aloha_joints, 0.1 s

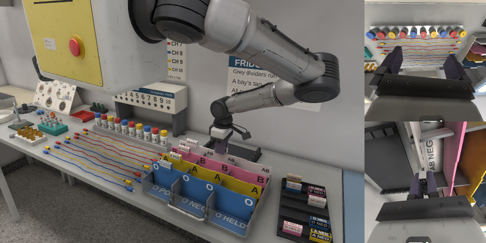R joints 62 36 -111 107 54 -64 -12, 374 -153 121, 0 0 -100, -100 -9 0, 12. L joints 10 56 -14 122 61 -102 32, 393 369 310, 6 -6 -100, -6 -100 5, 94. Torso joints 606. Base. Camera -354 -528 609, 72 56 -41, 61 -79 -1
[0.180, 0.970, -0.237, 2.134, 1.063, -1.778, 0.559, 1.00, 1.077, 0.632, -1.929, 1.860, 0.941, -1.121, -0.206, 0.13, 0.606, 0.000, 0.000, 0.000]

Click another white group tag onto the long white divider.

[0.181, 0.970, -0.237, 2.134, 1.063, -1.778, 0.559, 1.00, 1.059, 0.622, -1.931, 1.831, 0.931, -1.104, -0.214, 0.00, 0.606, 0.000, 0.000, 0.000]
